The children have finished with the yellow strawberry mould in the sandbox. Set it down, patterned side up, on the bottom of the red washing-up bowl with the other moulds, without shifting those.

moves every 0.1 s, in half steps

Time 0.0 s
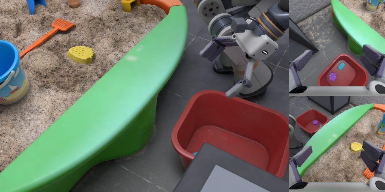C546 R480641541512566426402499483120e518596633 L544641404438577486474496596120e646604425

L500500500500500500480
L492504507501502497500
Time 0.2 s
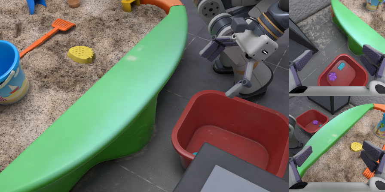C546 R480641541512566426402499483120e518596633 L544641404438578486474496596120e646604425

L477512520503508495500
L459520535506514492500
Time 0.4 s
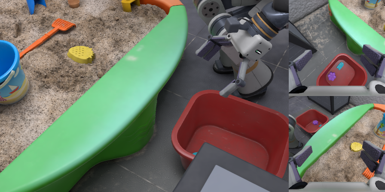C546 R480641541512566426402499483120e518596633 L541643407440579490477495597118e643603422

L446526547509516489500
L436532557508520487500
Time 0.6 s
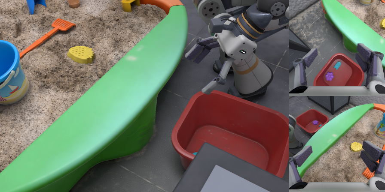C546 R480641541512566426402499483120e518596633 L534646412443582496483493598100e637602415

L431536565506522485500
L427536568506520485500
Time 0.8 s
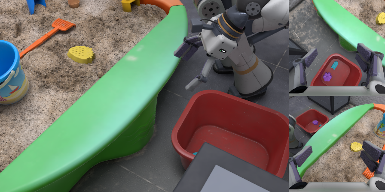C546 R480641541512566426402499483120e518596633 L527650419448585502491492599100e626601407

L426536570506518487500
L429536572505518490500
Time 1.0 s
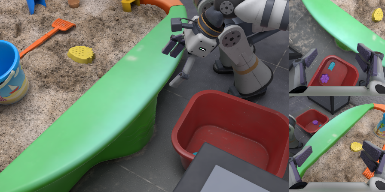C546 R480641541512566426402499483120e518596633 L519654426453588507497490599100e612600400

L431536573504516492500
L430536575502514493500
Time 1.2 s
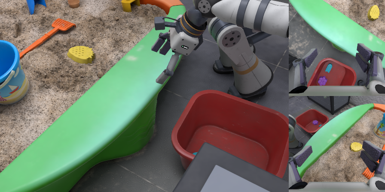C546 R480641541512566426402499483120e518596633 L511658434456589511502489599100e599600397

L432536575502512493500
L432536575501510496500
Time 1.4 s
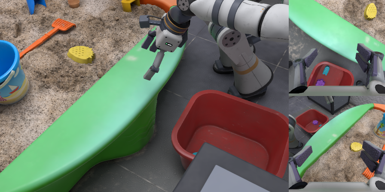C546 R480641541512566426402499483120e518596633 L504662442460591513506488599100e585600396

L432534577499508498500
L435534578499506498500
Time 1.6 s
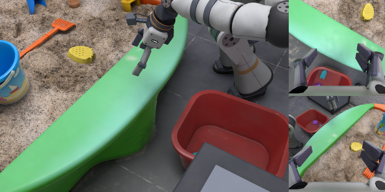C546 R480641541512566426402499483120e518596633 L496666451461591514509489599100e571601398

L437534577497504499500
L437534577e401526545
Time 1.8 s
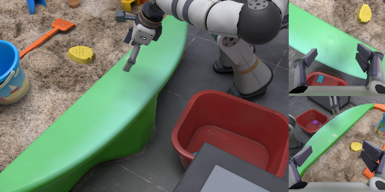C546 R480641541512566426402499483120e518596633 L490670459463592513510490599100e559602402

L437534577497500503500
L438534581496500506500
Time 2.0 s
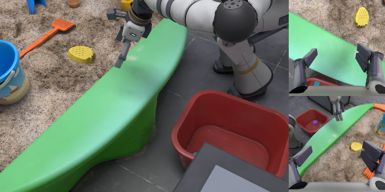C546 R480641541512566426402499483120e518596633 L484672465462592512510490599100e549605407

L439534583496498506500
L441532582496496508500
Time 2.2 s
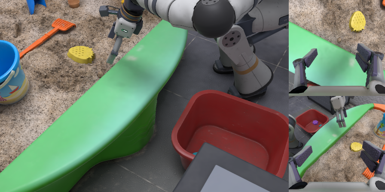C546 R480641541512566426402499483120e518596633 L476677476461591510509493599100e539608415

L441532582494496508500
L443530582493494511500
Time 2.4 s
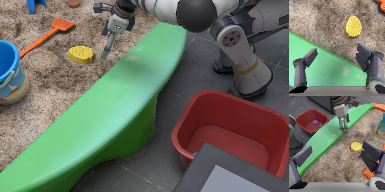C546 R480641541512566426402499483120e518596633 L470681485458591507507496600100e531610424

L445530583494494513500
L451526577494492513500
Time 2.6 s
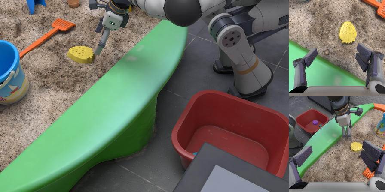C546 R480641541512566426402499483120e518596633 L464684494455589503505499600100e525614434

L458522566495492512500
L465516554497494511500
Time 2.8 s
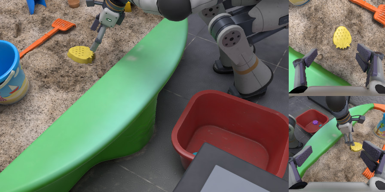C546 R480641541512566426402499483120e518596633 L460686501452588500502501600100e521616443

L475512540497496509500
L485508526498498507500
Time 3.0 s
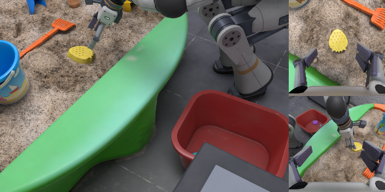C546 R480641541512566426402499483120e518596633 L458687505449586498500502600100e520618449

hold
L497500499
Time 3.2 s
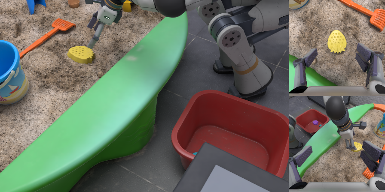C546 R480641541512566426402499483120e518596633 L457688505449586498500502600100e520618451

hold
hold
L500500500
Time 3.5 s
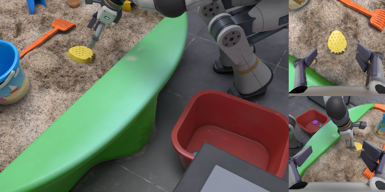C546 R480641541512566426402499483120e518596633 L457688505448586499500502600100e520618450

L498504501
L489520499
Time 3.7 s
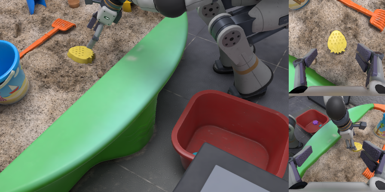C546 R480641541512566426402499483120e518596633 L457688505448586499500502600100e520618451

L480536498501500502500
L475548502
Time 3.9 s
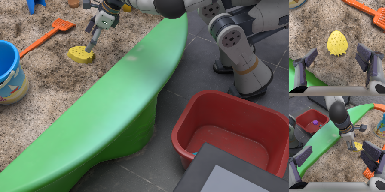C546 R480641541512566426402499483120e518596633 L454693505448585499500502600100e520620452

L473552500
L477550499
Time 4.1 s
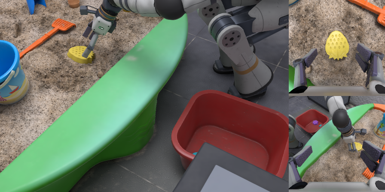C546 R480641541512566426402499483120e518596633 L451699505448586498500502600100e520624456

L483542499
L485532501
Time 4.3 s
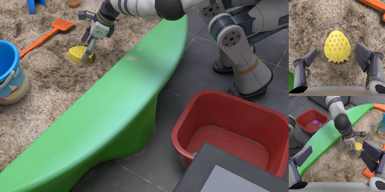C546 R480641541512566426402499483120e518596633 L450702505448586498500502600100e521626459

L490522501
L494510500501500502500
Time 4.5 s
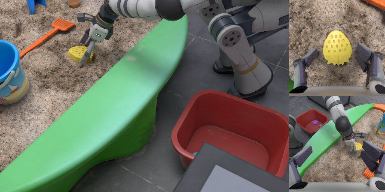C546 R480641541512566426402499483120e518596633 L449705505448585499500502600100e521628461

hold
L500500500
hold
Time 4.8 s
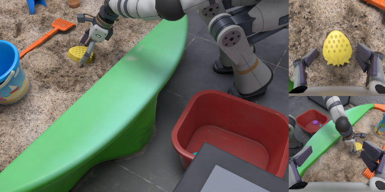C546 R480641541512566426402499483120e518596633 L449705505447585499500502600100e521628461

L500500500500500500470
hold
hold
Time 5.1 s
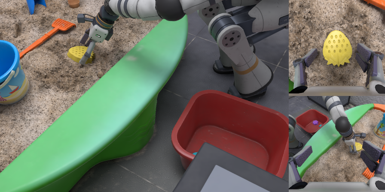C546 R480641541512566426402499483120e518596633 L449705505448585499500502600100e521628461

hold
hold
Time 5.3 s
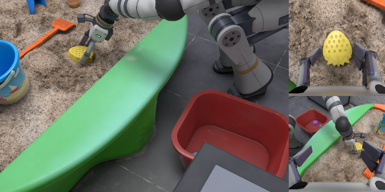C546 R480641541512566426402499483120e518596633 L449705505447585499500502600086e521628461

hold
L500498500
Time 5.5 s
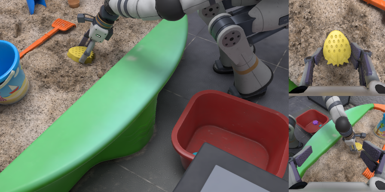C546 R480641541512566426402499483120e518596633 L449705505447585499500502600072e521628461

L502486499
L506470500
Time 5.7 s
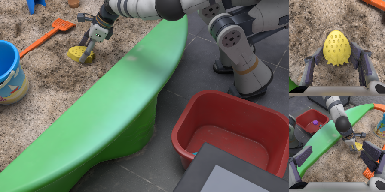C546 R480641541512566426402499483120e518596633 L449705505448585499500502600072e521627460

L510454499
L514442498
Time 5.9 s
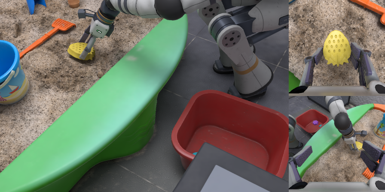C546 R480641541512566426402499483120e518596633 L450699505447585499500501600072e520625457

L522432495
L525432494
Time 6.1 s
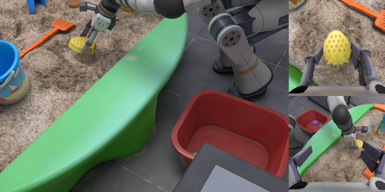C546 R480641541512566426402499482120e518596633 L452692504447585499500501600072e520621453

L523442493
L519458494
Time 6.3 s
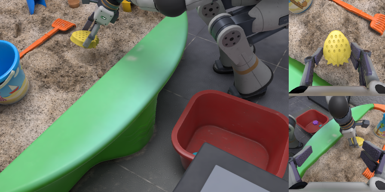C546 R480641541512566426402499482120e518596633 L455685504447585499500501600072e520617449

L511478496
hold
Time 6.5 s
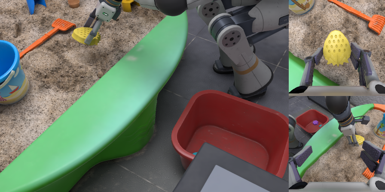C546 R480641541512566426402499483120e518596633 L456682503447585499500501600072e520615448

hold
hold
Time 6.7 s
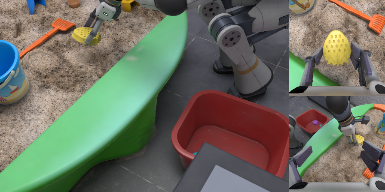C546 R480641541512566426402499483120e518596633 L456682503447585499500502600072e520615448

L513498483501496497500
L531494465501490497500
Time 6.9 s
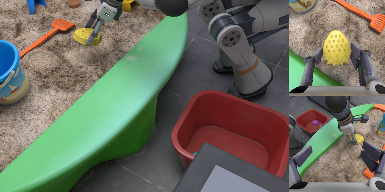C546 R480641541512566426402499482120e518596633 L458682501448585498498501600072e520615446

L548492447503484497500
L559494435503478495500
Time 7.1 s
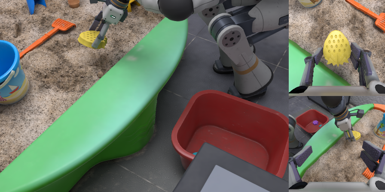C546 R480641541512566426402499483120e518596633 L464681495449586496492500600072e522614441

L569494423504472492500
L574492417503468491500e540502430
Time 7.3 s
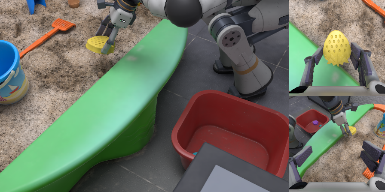C546 R480641541512566426402499483120e518596633 L472680487452587492481498598072e526614433

L574492417503466491500e543502433
L574496417505464490500
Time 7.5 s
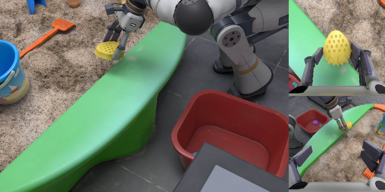C546 R480641541512566426402499483120e518596633 L478679480454588489472498596072e531614426

L573498421505462490500
L573498421503462489500
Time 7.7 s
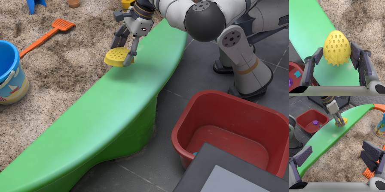C546 R480641541512566426402499482120e518596633 L488679470460590485456496590072e536614419

L572498424503464489500
L573502426505464488500
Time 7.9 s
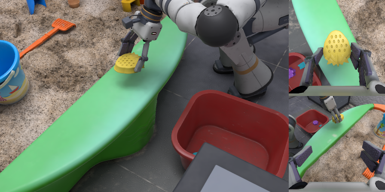C546 R480641541512566426402499482120e518596633 L495679462465592481445496584072e542613414

L576504425505462488500
L580508423503462491500
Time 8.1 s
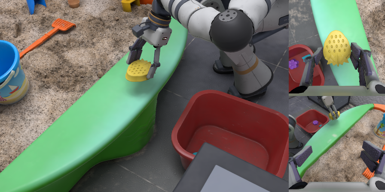C546 R480641541512566426402499483120e518596633 L503679454471593479434497575072e549612408

L583512425503464491500
L586520428505464490500
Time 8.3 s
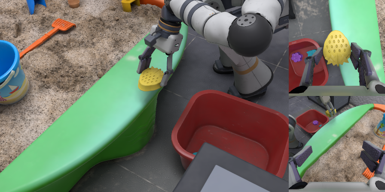C546 R480641541512566426402499483120e518596633 L510680448475594478427497568072e557611404

L588528435503468491500
L590536441503472491500
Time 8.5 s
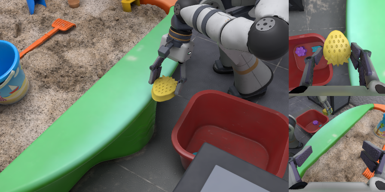C546 R480641541512566426402499483120e518596633 L522684440482596477418498557072e567611400

L591548451502478493500
L591558462501486496500
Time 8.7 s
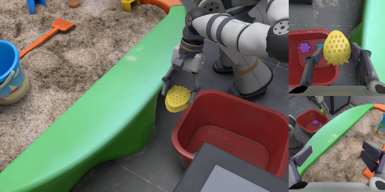C546 R480641541512566426402499483120e518596633 L531689435485596476414499551072e576610398

L587566476
L585572485499498498500
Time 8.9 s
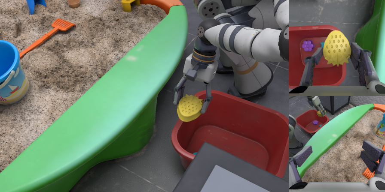C546 R480641541512566426402499483120e518596633 L538695433486596476413500550072e582611397

L580576495
L577580502
